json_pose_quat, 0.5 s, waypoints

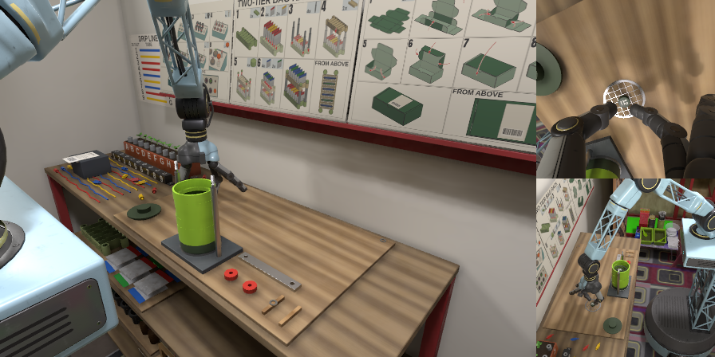R 649 377 841, 0 0 -100, 90 -43 0, 20, tips 0 -26 175, 30 121 161, 0 17 177, -30 123 158. Base. Camera 81 -400 1275, 69 62 -38, 66 -75 -2
{"arm": {"position": [0.649, 0.377, 0.841], "rotation": [0.001, 0.847, 0.532, 0.000], "gripper": 0.020, "thumb": [0.000, -0.026, 0.175], "index": [0.030, 0.121, 0.161], "middle": [0.000, 0.017, 0.177], "ring": [-0.030, 0.123, 0.158]}, "base": [0.000, 0.000, 0.000]}

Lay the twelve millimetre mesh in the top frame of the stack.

{"arm": {"position": [0.650, 0.375, 0.835], "rotation": [0.002, 0.845, 0.535, 0.000], "gripper": 0.017, "thumb": [0.000, -0.021, 0.176], "index": [0.030, 0.124, 0.157], "middle": [0.000, 0.017, 0.178], "ring": [-0.030, 0.125, 0.157]}}
